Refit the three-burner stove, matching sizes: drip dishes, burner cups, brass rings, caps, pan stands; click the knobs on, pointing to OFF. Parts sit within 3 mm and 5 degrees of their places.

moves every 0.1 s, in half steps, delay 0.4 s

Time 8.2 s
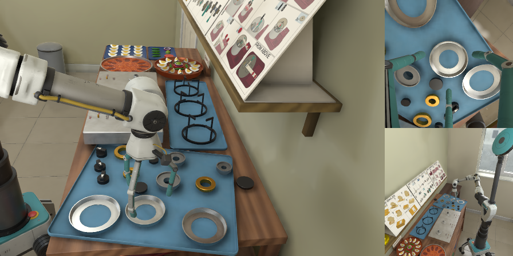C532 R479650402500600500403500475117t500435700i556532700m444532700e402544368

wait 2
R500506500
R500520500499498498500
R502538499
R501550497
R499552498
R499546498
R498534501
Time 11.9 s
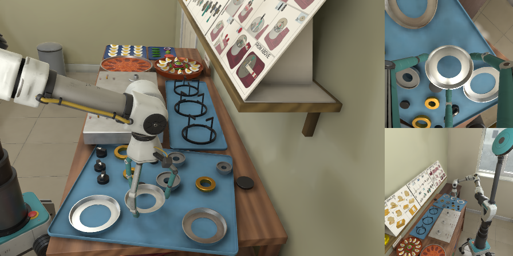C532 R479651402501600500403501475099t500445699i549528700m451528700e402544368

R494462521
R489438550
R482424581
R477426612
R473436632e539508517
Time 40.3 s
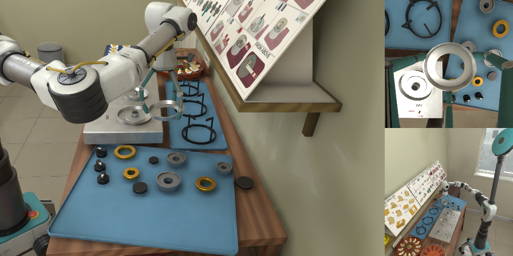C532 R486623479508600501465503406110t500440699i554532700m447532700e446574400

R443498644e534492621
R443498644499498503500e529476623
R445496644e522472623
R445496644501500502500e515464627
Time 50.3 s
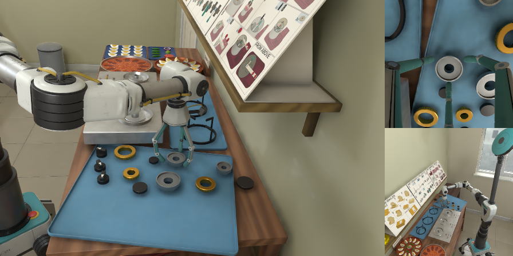C532 R498659459503600501473502404074t500456700i538522700m463522700e438575390

Rt500512500i489494500m510494500
Rt500504499i495497499m505497499
Rt500508498i489493497m512493497
Rt500514497i481489495m520489495
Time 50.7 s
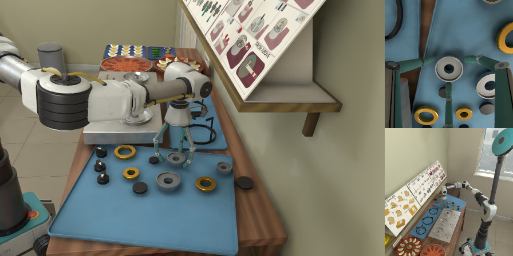C532 R498660459500600500473500404074t500456700i538522700m463521700e439575391

Rt500518496i478488494m522488494
Rt500517496
Rm521487494
R494488500501500497500t500515497
R489478499504500492500
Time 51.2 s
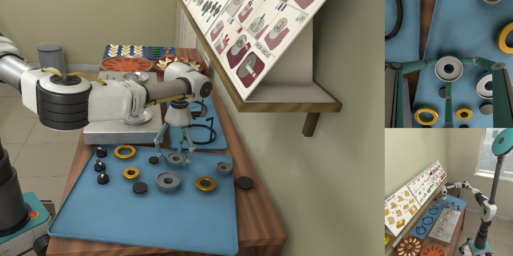C532 R498660459500600500473500404057t500465699i531517699m470517699e439575391

R484456497506500486500
R478440497508500481500
R478436497507500481500
R480444498506500486500
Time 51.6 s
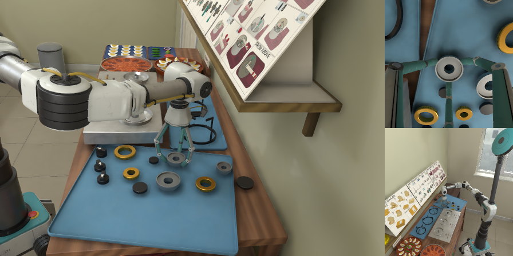C532 R498660459500600500473500404056t500466699i530518699m470518699e439575391

R487460498503500491500
hold
hold
hold
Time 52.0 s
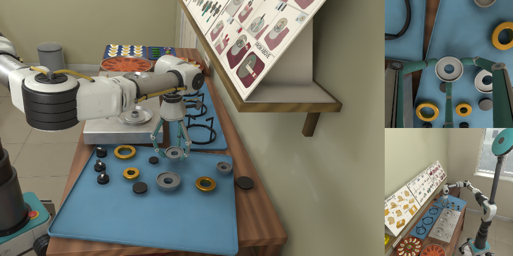C532 R496653459509600504473506404056t500466699i530518699m470518699e434572386

hold
R494480508
R492462519
R484440547
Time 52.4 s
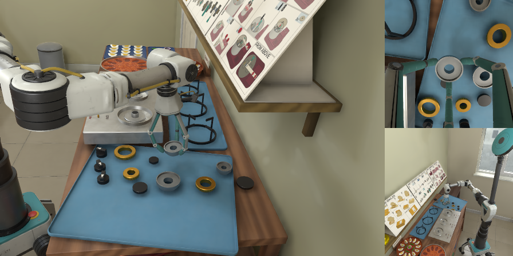C532 R495649458513599505474508404056t500466699i530518699m470518699e432571383

R475428573499500503500
R466428599
R460436618497500505500
R457452629
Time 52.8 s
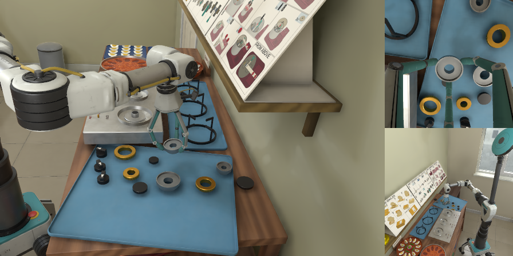C532 R495646460513599505474508404056t500466699i530518699m470518699e432571384

R455466636497500505500
R454478639
R453486641499500504500e561516611
R451490642499500504500
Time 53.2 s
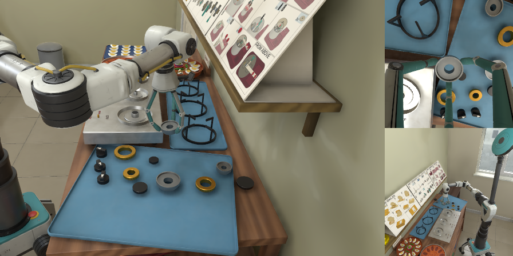C532 R490636474511599504474507404056t500466699i530518699m470518699e439573391

R451494642
R451496642499500503500
R453496641499500503500
R453496641499500504500
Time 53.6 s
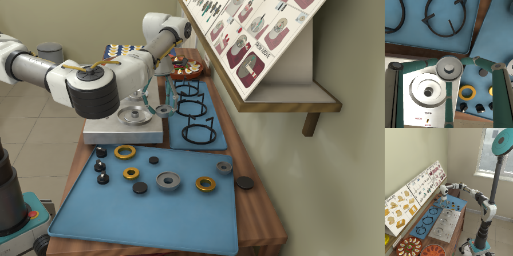C532 R483633495509600503473506404056t500466699i530518699m470518699e449576407

R452496639
R453498641499500504500
R451496642
R451496642499498503500
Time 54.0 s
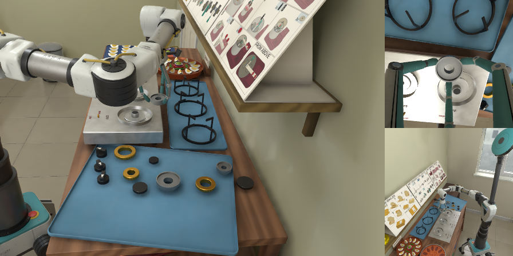C532 R476633517507600502473504404056t500466699i530518699m470518699e457578427

R451496642499498503500
R452496639499500504500
R452496639499500504500
R452496639
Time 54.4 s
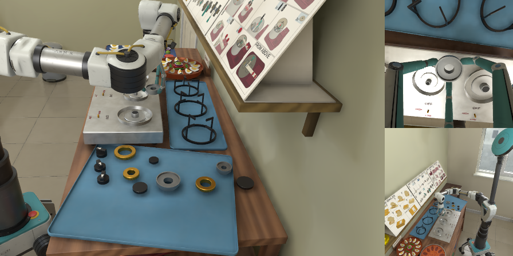C532 R470633535504600502473503404056t500466699i530518699m470518699e460580448

R453496635499500503500
R459498616
R468498590501500502500
R480496555
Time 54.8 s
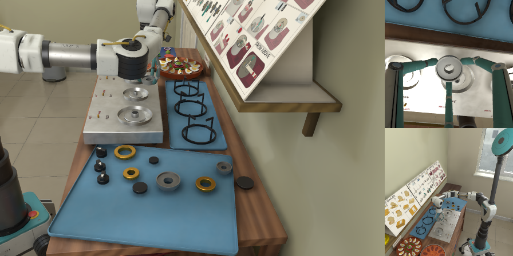C532 R462633560502600501473501404056t500466699i530518699m470518699e458579470

hold
Ri479487494m521486494
hold
hold
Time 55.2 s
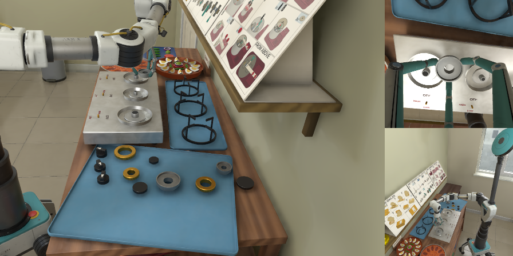C532 R457633577500600500473500404056t500466699i530518699m470518699e453578488

hold
hold
hold
R496498499
hold
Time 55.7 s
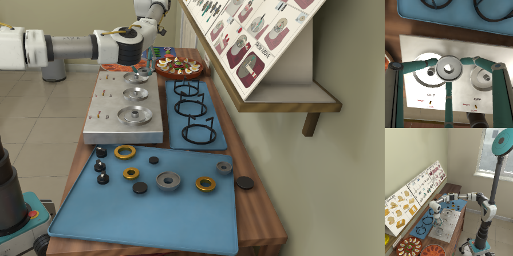C532 R456633579500600500473500404056t500466699i530518699m470517699e452578491

hold
R489498506
R480498515
R464500531498500501500
R451500543
R445504551
R447508551
R456518539
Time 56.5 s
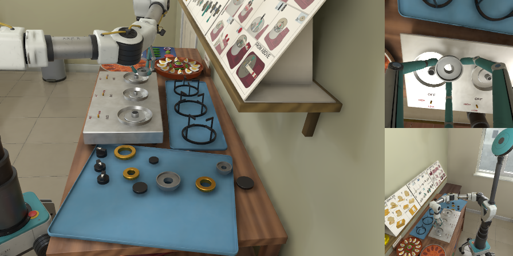C532 R455633580500600500474500404056t500466699i530518699m470517699e451578492

R467528527
R480532515
R490532507
R494528502
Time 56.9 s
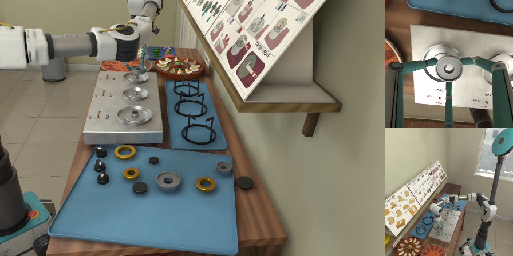C532 R447634587500600500474499404056t500466699i530518699m470517699e448578499

R496524501
R496520499
R496514499
hold
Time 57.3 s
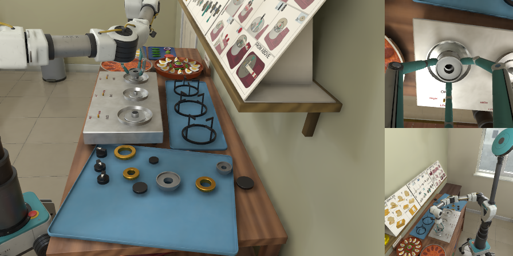C532 R444639590500600499473499404056t500466699i530518699m470517699e446580502

hold
hold
Rt500511498i484491496m515489496
Rt500504499i494497499m505496499
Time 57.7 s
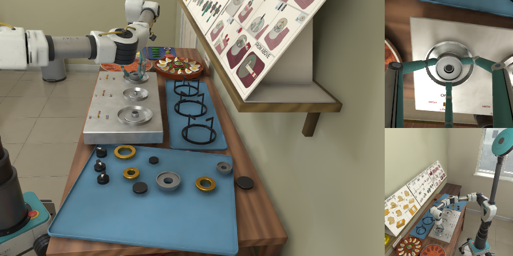C532 R444643590500600500473500404056t500465699i531517699m470517699e446582502

Rt500499500i501500500m499500500
Rt500499500i501501500m499501500
Rt500499500i501501500m498501500
Rt500498500i502501500m498501500
Rt500495500i505503500m495503500
Rt500494500i505503500m495504500
Rm496503500
hold
Rt500497500i502502500m497501500
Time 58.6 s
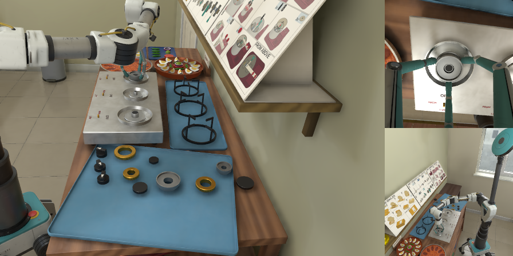C532 R444643590500600500473500404062t500462699i533518699m468518699e446582502

R498488501t500494500i505504500m494503500
R497476499
R501458485
R506448467499502498500
R518450431
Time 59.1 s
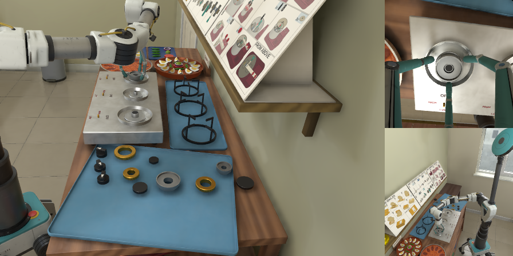C532 R444643590500600500473500404074t500456699i538521699m463522699e446582502

R529460399500504500500
R535474373500504500500
R539484359
R540490355498504501500e544496362
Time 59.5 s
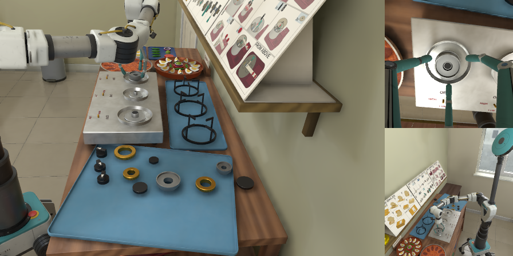C532 R445638589500600500473500404085t500451699i542525699m457524699e447580500

R542492354498504501500e537484354
R539494353498506501500e529482354
R539496353
R539498353498506501500
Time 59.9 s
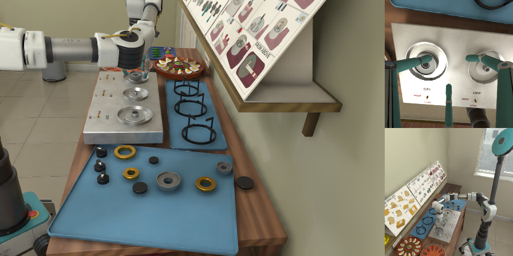C532 R450634572500600500471500404085t500451699i542525699m457524699e454579485

R541498353
R541496353498504501500
R541496353498504501500
R539496353498506501500
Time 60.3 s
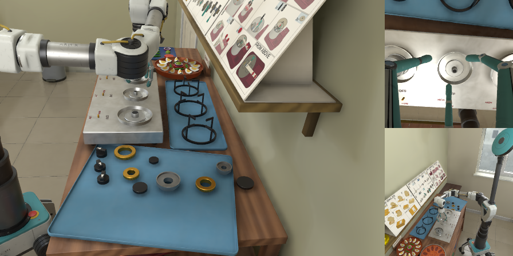C532 R457633550501600500469500405085t500451699i542525699m457524699e460577462

R539496353
R539496353498504501500
R539496353500504500500
R542496354500504500500
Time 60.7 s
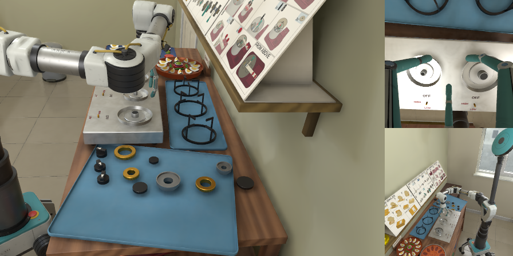C532 R464633527500600500467500406085t500451699i542525699m457524699e460577440

R542496354500506500500
R541496353
R541496353498504501500
R541496353498504501500
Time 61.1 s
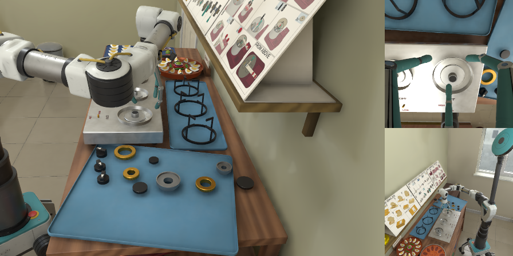C532 R470633505500600500465500406085t500451699i542525699m457524699e455577419

R540498355498504501500
R540504355499506498500
R540508355
R539516353499506498500
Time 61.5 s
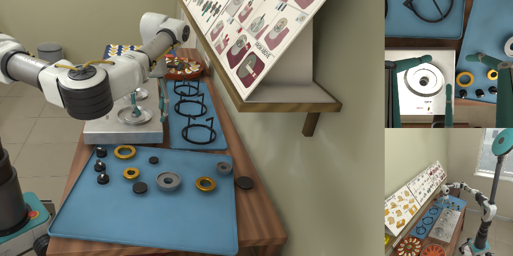C532 R477633482500600500462500407085t500451699i542525699m457524699e446574400

R539526358
R537542364498504501500
R534556378500504500500
R526560404
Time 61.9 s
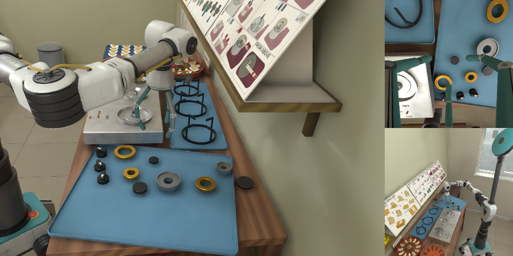C532 R484633460500600500460500408085t500451699i542525699m457524699e435571386

R518556431e477498482
R509538462e489504491
hold
hold
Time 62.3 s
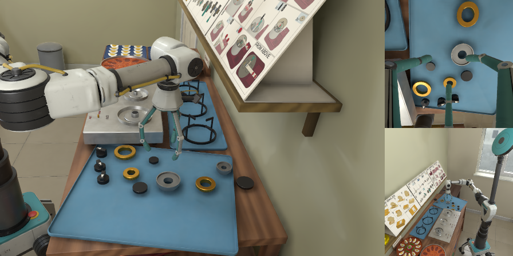C532 R490639439499600500458500409085t500451699i542525699m457524699e426568378

hold
hold
hold
hold
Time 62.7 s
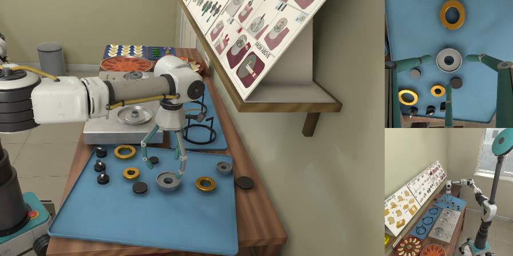C532 R493647431500600500457500410085t500451699i542525699m457524699e423568375

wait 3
R497508503
R499522503
R499540503
R499552503
R497556503499502498500
R496550501
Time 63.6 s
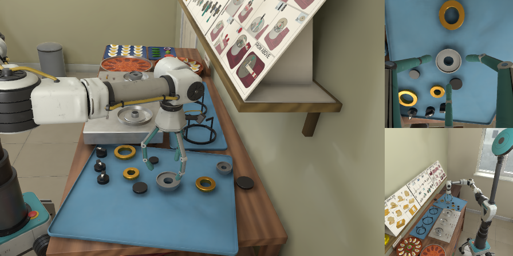C532 R493647431500600500457500410085t500451699i542525699m457524699e422568375

R496536501
R497524499500500500500
R498512501
hold
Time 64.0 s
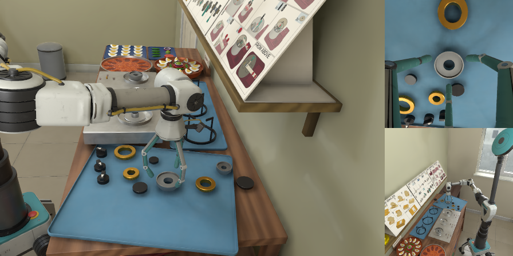C532 R493655431500600500457500410085t500451699i542525699m457524699e423568376

hold
Rt500503500i498498500m503499500
Rt500509500i493496500m507496500
Rt500512500i490494500m510494500
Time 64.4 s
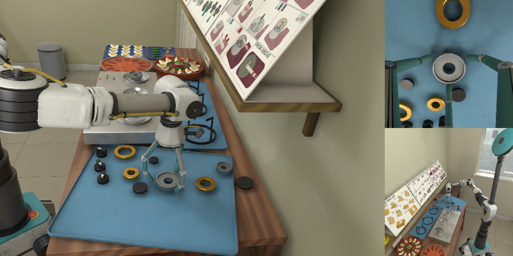C532 R493660431500600500457500410085t500451699i542525699m457524699e424568376

Rt500505500i494497500m506496500
Rt500509499i487492498m513492498
Rt500516497i479488495m521488495
Ri478488495m522488495
Rt500516497
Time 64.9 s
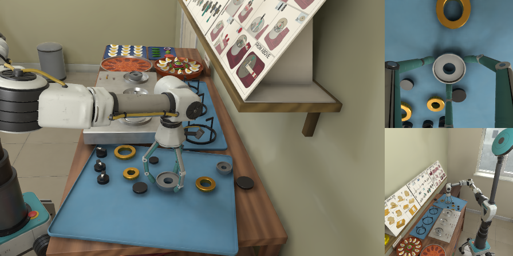C532 R493660431500600500457500410071t500459699i537521699m463521699e424568376

hold
R496488501i479488496
R496478501
R496458501
R497444499
R498440501
R496448499
R496462501
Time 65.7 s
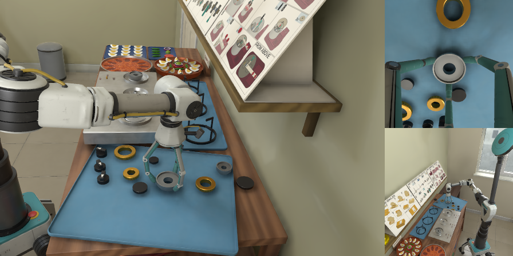C532 R493659431500600500457500410068t500461699i535521699m465520699e424568376

hold
hold
hold
hold
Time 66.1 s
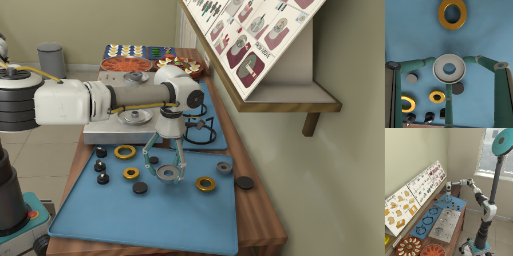C532 R493652431500600500457500410068t500461699i536520699m465520699e423568376

R495480506
R490464516
R480440536
R470424558
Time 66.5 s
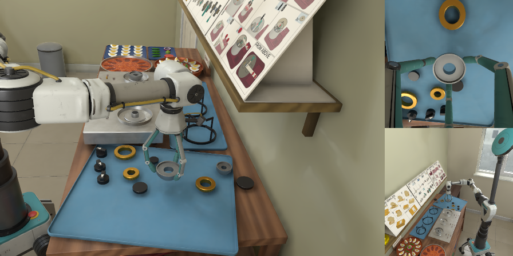C532 R493649431500600500457500410068t500461699i536521699m465520699e423567375

R458424580
R449432598
R442448609
R438462616
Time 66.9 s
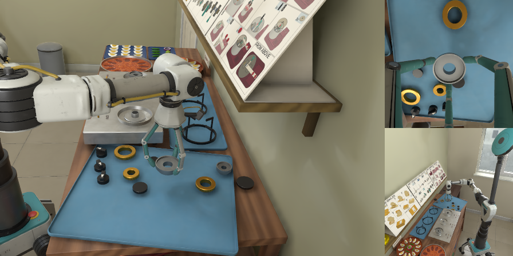C532 R492644434500600500457500410068t500461699i536521699m465520699e423567376

R438476621
R436486623
R435492624
R435496624
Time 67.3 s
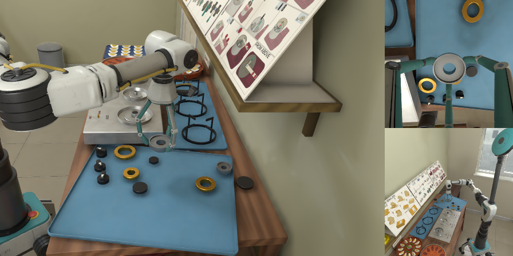C532 R485635448500600500457500410068t500461699i536521699m465520699e427568379

R434496622e558518570
R437498619e555514575
R446496601
R458496579
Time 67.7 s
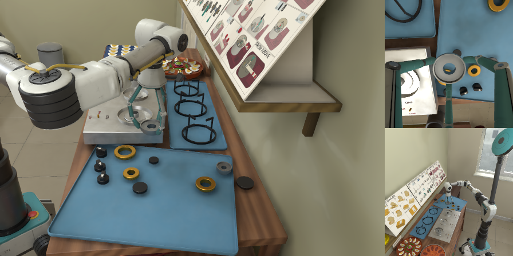C532 R475633467500600499457500410068t500461699i536520699m465520699e435571387

R472496549
hold
hold
hold
